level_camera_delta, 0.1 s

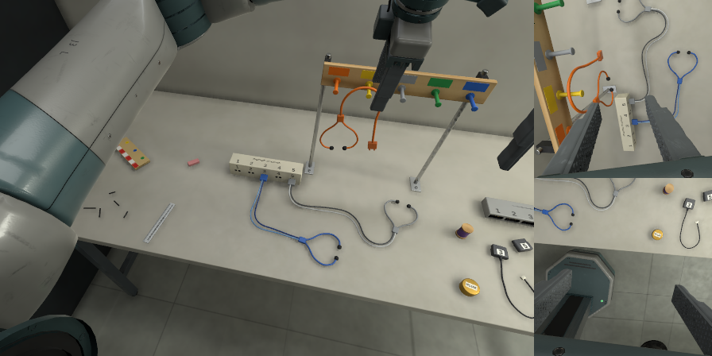R 396 297 256, 0 100 0, 96 0 -27, 128. L 211 328 479, 5 97 25, -20 26 -94, 57. Camera 806, 0 78 63, 100 0 0

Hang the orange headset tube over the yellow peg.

R500500500500500500500 L501500500500500500540
